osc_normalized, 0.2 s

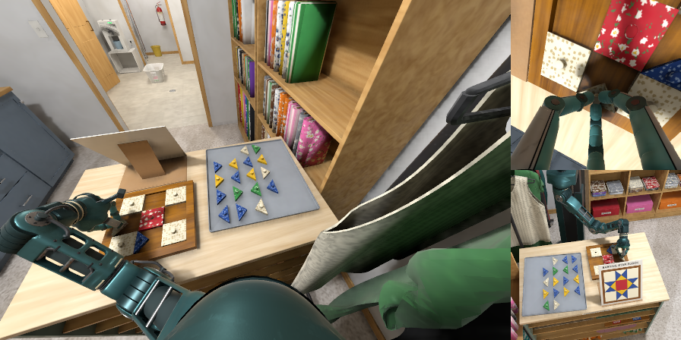R 390 462 890, 24 4 -97, -96 -11 -25, 9, tips 0 -12 151, 12 7 152, -11 6 152. Base. Camera 111 -2 1421, 69 -1 -72, -2 -100 0

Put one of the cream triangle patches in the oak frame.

[0.000, 0.006, -0.031, 0.000, 0.000, 0.000, 1.00, 0.000, 0.000, 0.000, 0.000, 0.000, 0.000, 0.000, 0.000, 0.000, 0.000, 0.000, 0.000]
